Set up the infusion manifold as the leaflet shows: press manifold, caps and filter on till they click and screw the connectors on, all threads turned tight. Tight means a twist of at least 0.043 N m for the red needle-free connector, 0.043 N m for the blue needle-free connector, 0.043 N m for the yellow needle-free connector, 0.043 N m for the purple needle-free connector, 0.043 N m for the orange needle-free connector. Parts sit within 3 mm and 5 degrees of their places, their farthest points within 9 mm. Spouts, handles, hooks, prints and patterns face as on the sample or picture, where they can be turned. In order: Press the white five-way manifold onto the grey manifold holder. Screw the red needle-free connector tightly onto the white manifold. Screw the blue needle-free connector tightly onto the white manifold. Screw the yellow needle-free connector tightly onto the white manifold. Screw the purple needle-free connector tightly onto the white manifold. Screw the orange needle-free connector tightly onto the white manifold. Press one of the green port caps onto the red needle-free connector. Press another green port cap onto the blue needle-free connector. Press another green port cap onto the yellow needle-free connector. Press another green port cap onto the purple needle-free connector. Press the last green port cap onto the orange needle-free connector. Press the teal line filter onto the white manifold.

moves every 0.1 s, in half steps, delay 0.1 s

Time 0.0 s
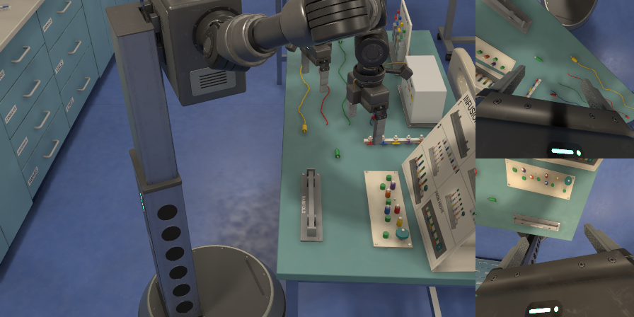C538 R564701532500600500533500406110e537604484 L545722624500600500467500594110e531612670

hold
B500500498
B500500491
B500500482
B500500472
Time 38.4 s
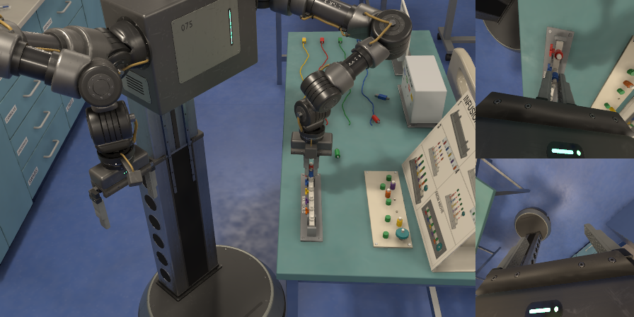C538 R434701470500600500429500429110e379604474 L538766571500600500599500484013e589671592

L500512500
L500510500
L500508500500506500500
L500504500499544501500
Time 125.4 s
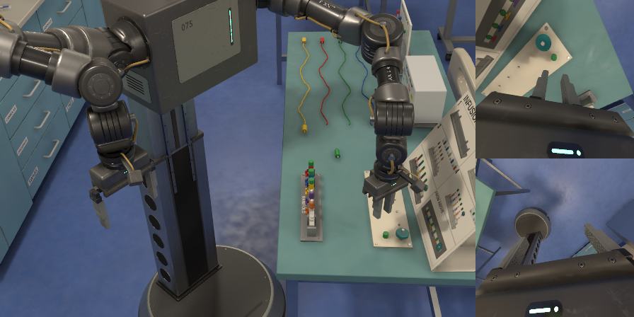C538 R434701470500600500429500429110e379604474 L581766523499600501421500439026e579670577

L510540490499484499500
hold
hold
hold
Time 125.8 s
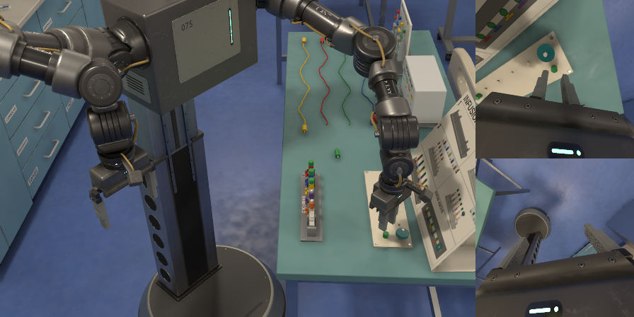C538 R434701470500600500429500429110e379604474 L583771522500600500425500434026e576674575

hold
L503520500
L503540500
L501552501
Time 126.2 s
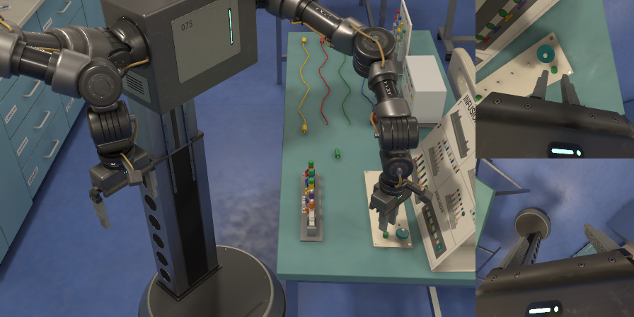C538 R434701470500600500429500429110e379604474 L583773522500600500425500434026e576674575

L500544500
L500528500
L499514499
hold
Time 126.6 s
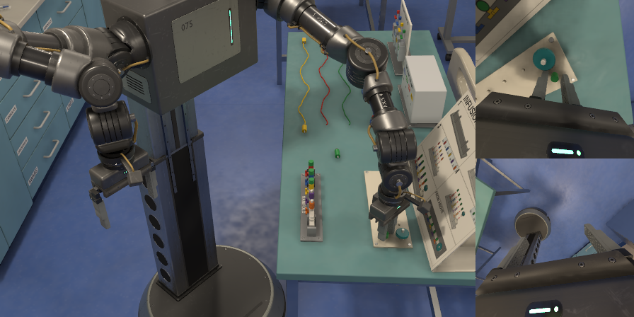C538 R434701470500600500429500429110e379604474 L583781521500600500425500434026e571681573

hold
hold
L501500501500500500474
hold
hold
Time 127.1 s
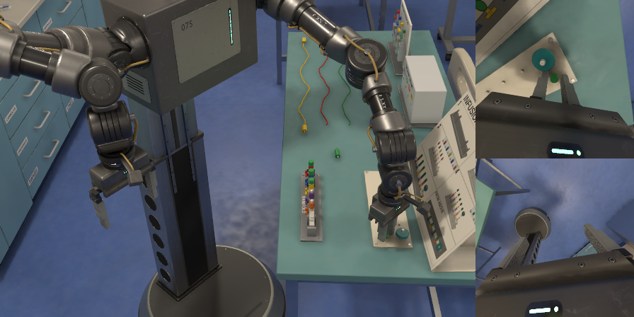C538 R434701470500600500429500429110e379604474 L583781522500600500425500434017e571681573

hold
L499486501
L500460500
L493430504
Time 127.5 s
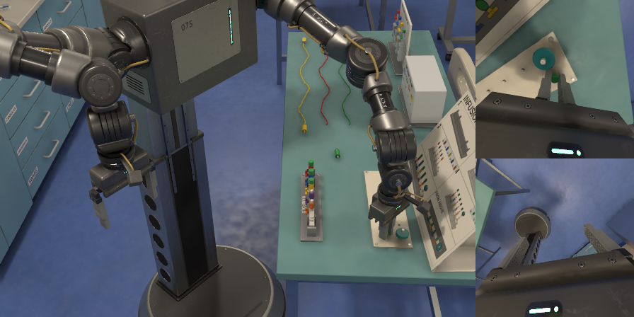C538 R434701470500600500429500429110e379604474 L583780522500600500425500434014e571680573

L481406512
L455406529
L429424545
L406454558e536464538
